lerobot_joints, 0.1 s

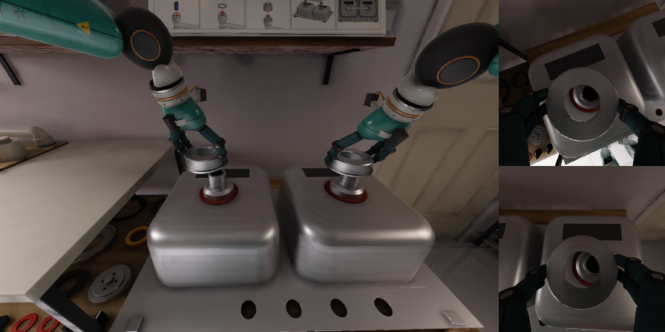R joints 76 67 -79 102 -123 54 -30, 574 -258 79, 50 4 -87, 9 -100 0, 92, tips 0 -56 146, 12 53 147, -12 54 147. L joints 87 50 -83 92 -108 58 -47, 574 113 88, 35 -15 -93, -41 -91 -1, 92, tips 0 56 146, 12 -53 147, -12 -53 147. Torso joints 472. Base. Head 0 30. Camera 198 -1 269, 87 0 -50, 0 -100 0
{"right_j1.pos": 76.4, "right_j2.pos": 67.4, "right_j3.pos": -79.1, "right_j4.pos": 101.8, "right_j5.pos": -122.9, "right_j6.pos": 53.7, "right_j7.pos": -30.4, "right_grip.pos": 73, "right_thumb_x.pos": 0.0, "right_thumb_y.pos": -55.7, "right_thumb_z.pos": 145.9, "right_index_x.pos": 11.5, "right_index_y.pos": 53.2, "right_index_z.pos": 146.9, "right_middle_x.pos": -11.5, "right_middle_y.pos": 53.6, "right_middle_z.pos": 147.0, "left_j1.pos": 87.4, "left_j2.pos": 50.2, "left_j3.pos": -83.3, "left_j4.pos": 92.1, "left_j5.pos": -108.5, "left_j6.pos": 58.0, "left_j7.pos": -47.5, "left_grip.pos": 73, "left_thumb_x.pos": 0.0, "left_thumb_y.pos": 55.9, "left_thumb_z.pos": 145.6, "left_index_x.pos": 11.5, "left_index_y.pos": -52.9, "left_index_z.pos": 146.7, "left_middle_x.pos": -11.5, "left_middle_y.pos": -52.5, "left_middle_z.pos": 146.6, "t1.pos": 472.3, "forward.pos": 0.0, "left.pos": 0.0, "turn_left.pos": 0.0, "pan.pos": 0.0, "tilt.pos": 29.9}

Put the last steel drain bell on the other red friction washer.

{"right_j1.pos": 76.4, "right_j2.pos": 67.4, "right_j3.pos": -79.1, "right_j4.pos": 101.8, "right_j5.pos": -122.9, "right_j6.pos": 53.7, "right_j7.pos": -30.4, "right_grip.pos": 61, "right_thumb_x.pos": 0.0, "right_thumb_y.pos": -32.0, "right_thumb_z.pos": 145.1, "right_index_x.pos": 11.5, "right_index_y.pos": 34.3, "right_index_z.pos": 146.9, "right_middle_x.pos": -11.5, "right_middle_y.pos": 33.8, "right_middle_z.pos": 147.0, "left_j1.pos": 87.4, "left_j2.pos": 50.2, "left_j3.pos": -83.3, "left_j4.pos": 92.1, "left_j5.pos": -108.5, "left_j6.pos": 58.0, "left_j7.pos": -47.5, "left_grip.pos": 61, "left_thumb_x.pos": 0.0, "left_thumb_y.pos": 32.7, "left_thumb_z.pos": 144.9, "left_index_x.pos": 11.5, "left_index_y.pos": -33.6, "left_index_z.pos": 146.0, "left_middle_x.pos": -11.5, "left_middle_y.pos": -33.2, "left_middle_z.pos": 145.9, "t1.pos": 472.4, "forward.pos": 0.0, "left.pos": -13.0, "turn_left.pos": 0.0, "pan.pos": 0.0, "tilt.pos": 29.9}
